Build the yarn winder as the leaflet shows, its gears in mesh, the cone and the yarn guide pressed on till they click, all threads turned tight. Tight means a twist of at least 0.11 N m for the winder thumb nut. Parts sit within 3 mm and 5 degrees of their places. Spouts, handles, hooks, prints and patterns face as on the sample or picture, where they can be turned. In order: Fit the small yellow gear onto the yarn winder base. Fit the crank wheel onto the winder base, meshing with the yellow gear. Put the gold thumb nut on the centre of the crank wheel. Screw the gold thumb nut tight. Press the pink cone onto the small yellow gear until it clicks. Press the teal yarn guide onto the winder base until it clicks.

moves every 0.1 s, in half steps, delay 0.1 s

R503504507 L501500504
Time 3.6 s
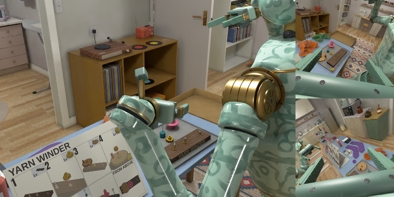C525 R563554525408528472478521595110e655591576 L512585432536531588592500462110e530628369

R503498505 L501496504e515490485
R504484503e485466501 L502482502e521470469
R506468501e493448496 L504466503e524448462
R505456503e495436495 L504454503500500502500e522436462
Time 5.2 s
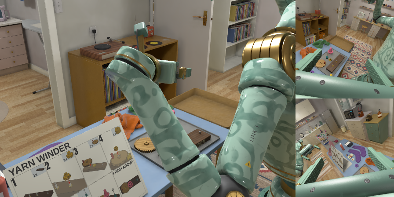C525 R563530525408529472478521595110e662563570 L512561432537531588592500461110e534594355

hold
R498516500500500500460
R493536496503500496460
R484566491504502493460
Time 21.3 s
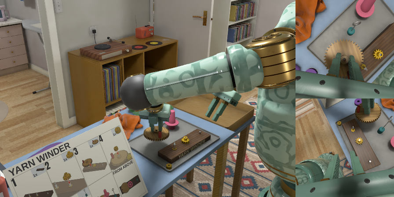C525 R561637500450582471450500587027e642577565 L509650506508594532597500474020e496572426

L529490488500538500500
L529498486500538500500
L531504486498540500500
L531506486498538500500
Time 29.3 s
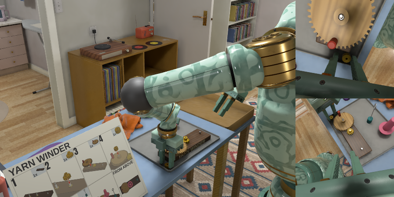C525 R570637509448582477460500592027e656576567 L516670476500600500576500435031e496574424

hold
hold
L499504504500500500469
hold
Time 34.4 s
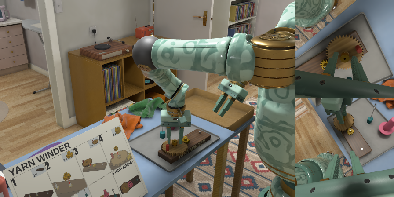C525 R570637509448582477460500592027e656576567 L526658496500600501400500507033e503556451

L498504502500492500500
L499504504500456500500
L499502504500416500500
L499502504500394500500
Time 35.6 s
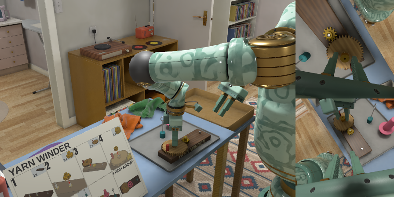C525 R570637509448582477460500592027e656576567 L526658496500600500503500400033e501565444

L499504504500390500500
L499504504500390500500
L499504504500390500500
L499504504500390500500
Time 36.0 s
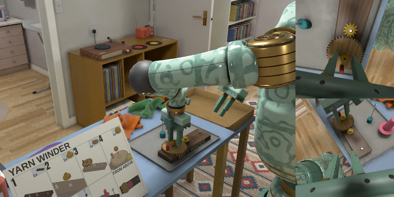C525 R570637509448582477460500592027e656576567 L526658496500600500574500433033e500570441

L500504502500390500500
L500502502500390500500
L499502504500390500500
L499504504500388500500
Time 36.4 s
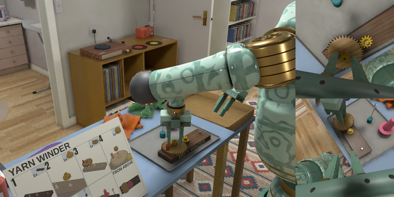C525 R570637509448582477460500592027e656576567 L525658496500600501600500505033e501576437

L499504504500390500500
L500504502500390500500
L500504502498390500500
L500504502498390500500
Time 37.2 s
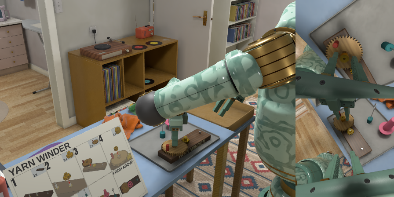C525 R570637509448582477460500592027e656576567 L525658495500600501492499600033e505587431

L500504502500390500500e494500480
L500504502500390500500
L500504502498390500500
L502502502500390498500
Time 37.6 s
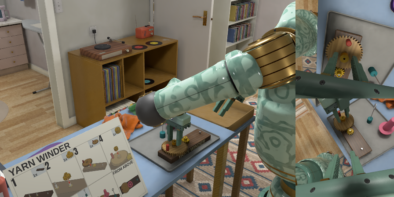C525 R570637509448582477460500592027e656576567 L525658495500600501424499564033e505588431

L501502504500396500500
L500504502500434500500
L499504504500474500500
hold
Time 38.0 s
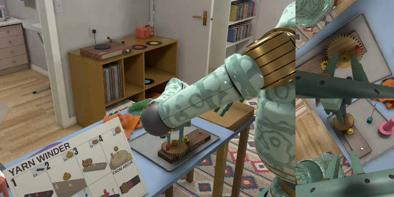C525 R570637509448582477460500592027e656576567 L525658495500600501400500502033e508594429

hold
L500504502
L502504502498500500495
hold
L500504502498500500495
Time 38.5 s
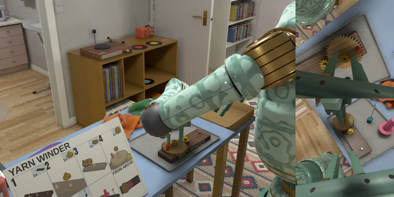C525 R570637509448582477460500592027e656576567 L525659495500600500400500500031e508594428

L500504502500500500495
L499504504500500500495
L499504504500500500495
L499504504500500500495
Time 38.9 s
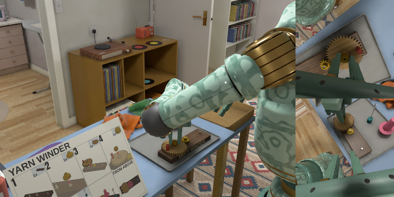C525 R570637509448582477460500592027e656576567 L525659495500600500400500500021e509594429

hold
L499504504500508500495
L499504504500544500500
L499506504500584500500
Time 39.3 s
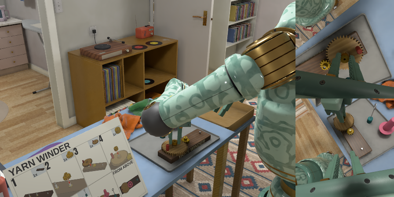C525 R570637509448582477460500592027e656576567 L525659495500600500400500505021e508594429

L499506504500606500500
L499506504500610500500
L501506504500612500500
L501506504500610500500
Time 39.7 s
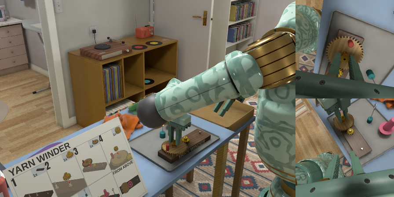C525 R570637509448582477460500592027e656576567 L525659495500600500430500572021e505589431

L502506502500610500500
L502506502500610500500e480464500
L502506502500612500500
L502506502500612500500
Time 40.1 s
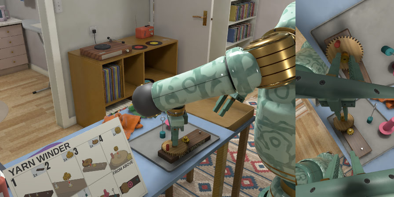C525 R570637509448582477460500592027e656576567 L525659495500600500502500600021e503582434

L502506502500610500500
L502506502500610500500
L502506502500610500500
L502506502500610500500
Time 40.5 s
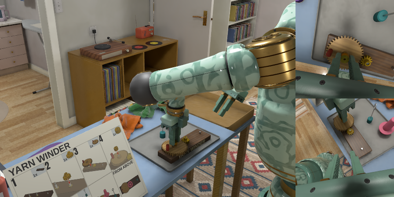C525 R570637509448582477460500592027e656576567 L525659496500600500573500568021e501576437

L502506502500610500500
L500506502500610500500
L500506500500612500500
L500506500498610500500
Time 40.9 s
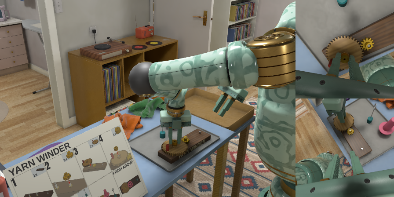C525 R570637509448582477460500592027e656576567 L525659496500600501600500495021e500570441

L500506502498610500500
L500506502500610500500
L500506502500610500500
L500506502498610500500
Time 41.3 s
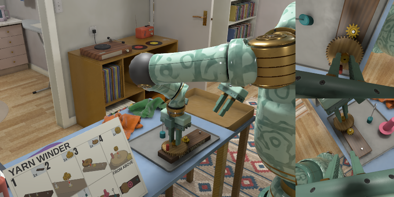C525 R570637509448582477460500592027e656576567 L526659496500600501567500425021e501565444

L500506502498610500500
L498506502500610500500
L498506502500610500500
L498506502500610500500e495486497
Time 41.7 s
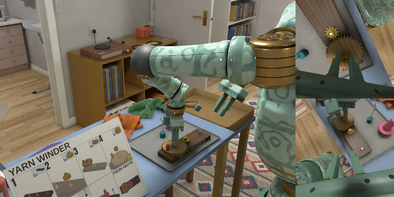C525 R570637509448582477460500592027e656576567 L526659496501600501493501400021e501560447

L499506504500610500500e493492493
L499506504500612500500e493500486
L499506504500612500500e493500486
L499506504500610500500
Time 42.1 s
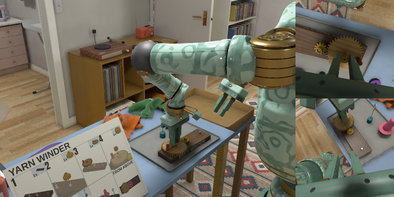C525 R570637509448582477460500592027e656576567 L526659496500600500424500435021e502559449

L499506504500610500500
L499506504500604500513
L499506504500566500500
L499504506500526500500
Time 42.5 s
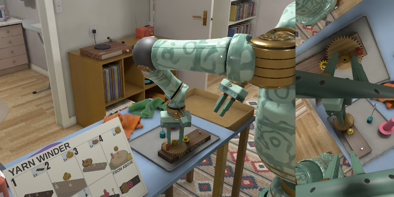C525 R570637509448582477460500592027e656576567 L526659496500600500400500504034e503556451

hold
L499502504500492500500
L499502504500456500500
L500502502500416500500
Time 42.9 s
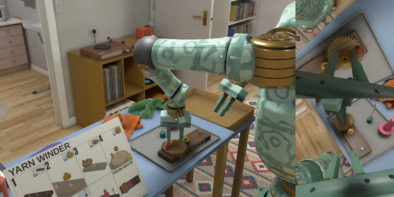C525 R570637509448582477460500592027e656576567 L526659496500600500400500504034e503556452

L499502504500394502500
L499502504500390502500
L499504504500390500500
L499502504500390500500
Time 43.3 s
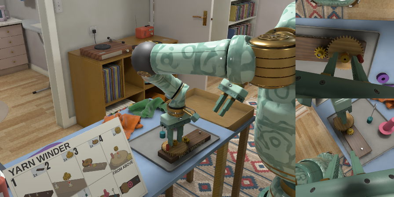C525 R570637509448582477460500592027e656576567 L526659496500600500424500435034e502559449

L500504502500390500500
L500502502500390500500
L500504502500390500500
L499504504500390500500
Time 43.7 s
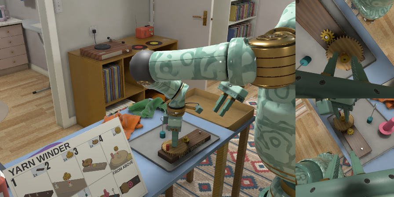C525 R570637509448582477460500592027e656576567 L526659496500600500494500400034e501563445

L499504504500390500500
L499504504500390500500
L499502504500390500500
L500502502500390502500
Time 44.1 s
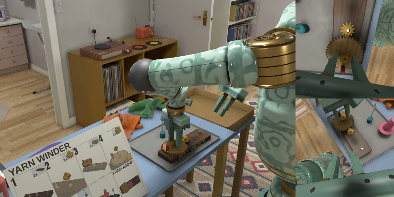C525 R570637509448582477460500592027e656576567 L526659496501600500567500426034e500569442

L500504502500390502500
L499504504500390500500
L499504504500390500500
L500504502500390500500
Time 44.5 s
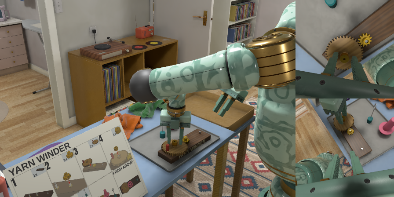C525 R570637509448582477460500592027e656576567 L525659496500600500600500496034e501574438

L500504502500390500500
L499504504500390500500
L499504504500390500500
L499502504500390500500
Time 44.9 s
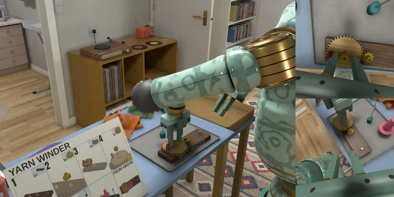C525 R570637509448582477460500592027e656576567 L525659496500600501573499569034e502580435

L500502502500390500500
L500504502498390500500
L500504502498390500500e501516476
L499504504500390502500e496504481
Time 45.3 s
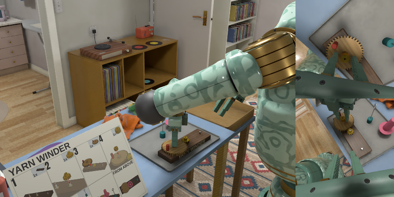C525 R570637509448582477460500592027e656576567 L525659495500600500502500600034e504586432

L499504504500390502500e493500482
L502504502500390500500e494502480
L500502502500390498500
L500502502500390500500
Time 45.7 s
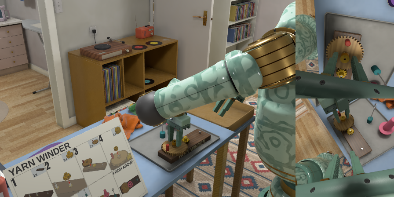C525 R570637509448582477460500592027e656576567 L525659495500600500430500571034e505587432

L500504502498390500500
L501504504500398500500
L499504504500436500500
L500504502500474500500
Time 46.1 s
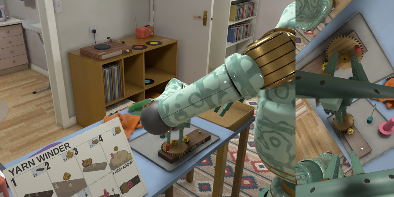C525 R570637509448582477460500592027e656576567 L525659495500600500400500505034e508593429

hold
hold
L499502504500502500495
hold
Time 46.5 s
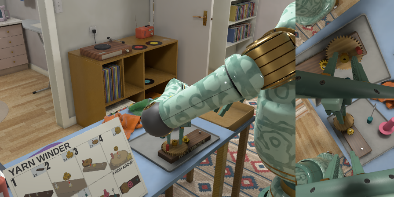C525 R570637509448582477460500592027e656576567 L525659495500600500400500500032e508594429

L502504502500500500495
L502504502
L500504502498500500495
L499502504
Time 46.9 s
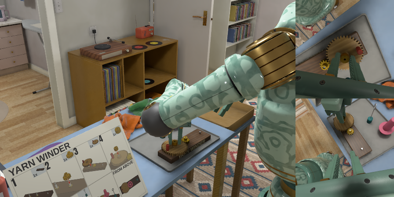C525 R570637509448582477460500592027e656576567 L525659495500600500400500500021e508594428

L499502504500500500495
hold
L499502504500508500500
L499504504500544500500
L499504504500584500500
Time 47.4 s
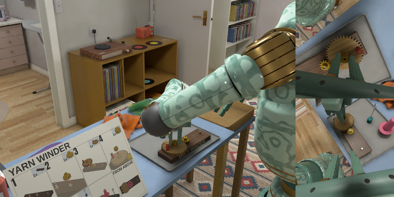C525 R570637509448582477460500592027e656576567 L525659495500600500400500502021e508594429

L499504504500606500500
L499504504500610500500
L502504502500610502500
L502504502500610502500e478464500
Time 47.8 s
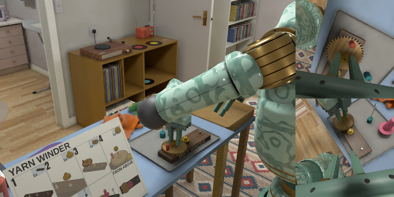C525 R570637509448582477460500592027e656576567 L525659495500600500424500565021e505589431

L502504502500610500500
L502504502498610500500
L502504502498610500500
L502506502500610500500
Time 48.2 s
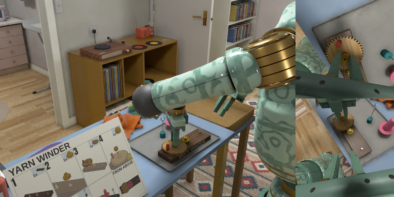C525 R570637509448582477460500592027e656576567 L525659495500600500493500600021e502582434

L502506502500610500500
L502506502498610500500
L500506502498610500500
L500506502498610500500
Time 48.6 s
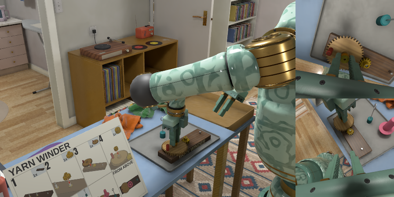C525 R570637509448582477460500592027e656576567 L525659496500600501566500575021e501576437

L500506500498610500500
L500506500500610500500
L500506500500610500500
L500504500498610500500
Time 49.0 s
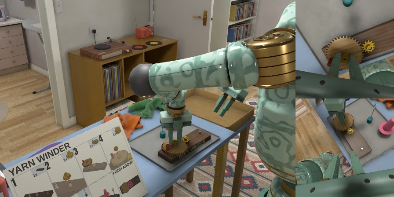C525 R570637510448582477460500592027e656576567 L526659496500600501600500505021e500570441

L500504502498608500500
L500504502498610500500
L500504502498610500500
L498504502500610500500
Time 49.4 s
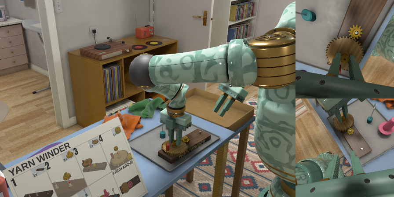C525 R570637509448582477460500592027e656576567 L526659496500600501574500432021e501565444

L498504502500610500500
L498504502498610500500
L497504504498610502500
L497504504500610502500e495486495
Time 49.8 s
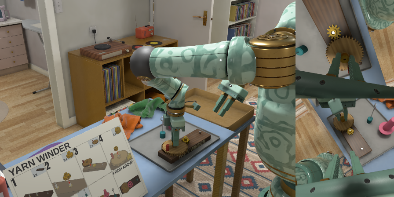C525 R570637509448582477460500592027e656576567 L526659496501600500503500400021e501561447

L497504504500610500500
L499504504500612500500e492496488
L499504504500610500500e492498488
L499506504500610500500
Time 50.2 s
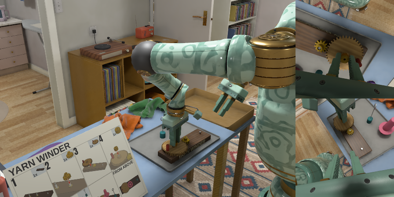C525 R570637509448582477460500592027e656576567 L526659496500600500431500428021e502559449

L499506504500610500500
L499506504500604500513
L499504504500566500500
L499502506500526500500
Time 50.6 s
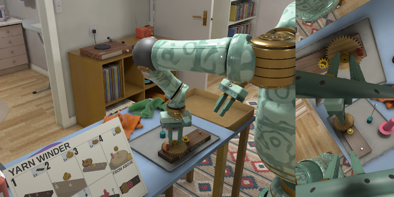C525 R570637509448582477460500592027e656576567 L526659495500600500400500497034e503556451

hold
L499504504500492500500
L499504504500454500500
L499502504500414500500
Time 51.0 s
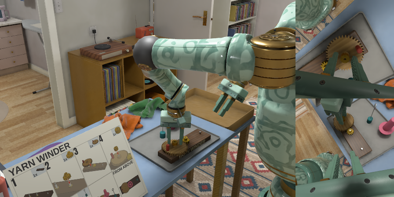C525 R570637509448582477460500592027e656576567 L526659496500600500400500507034e503556452

L499502504500394502500
L500502502498392502500
L500502502500390500500
L497502504500388500500
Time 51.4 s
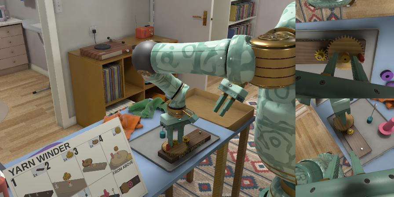C525 R570637509448582477460500592027e656576567 L526659496500600500418500443034e502559449

R499504504 L499504504500390500500
L499504504500392500500
L499504504500390500500
L499502504500390500500
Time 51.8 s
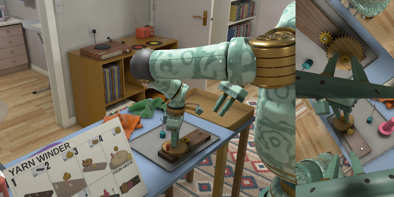C525 R570637510448582477460500592027e656576567 L526659496500600500484500401034e501563446

L500504502500390502500
L500504502500390502500
L499502504500390500500
L499502504500390500500
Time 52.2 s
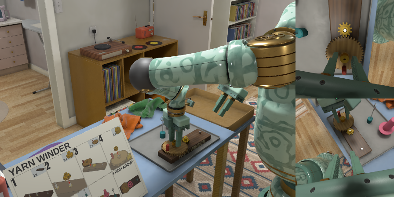C525 R570637510448582477460500592027e656576567 L526659496500600500560500420034e501568442

L499504504500390500500
L499504504500390502500
L500504502500390502500
L500504502500392500500
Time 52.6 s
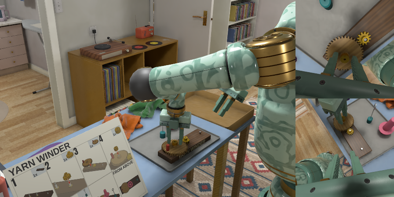C525 R570637510448582477460500592027e656576567 L526659496500600500599500487034e501574439

L499504504500390500500
L499504504500390500500
L499504504500390502500
L499502504500398502500
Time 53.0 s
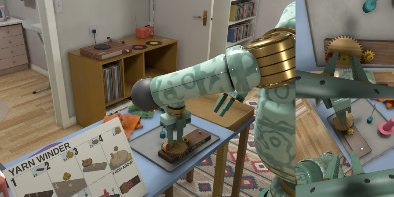C525 R570637510448582477460500592027e656576567 L525659495500600500579500561034e502580435

L499502504500434500500
L500504502500474500500
hold
hold
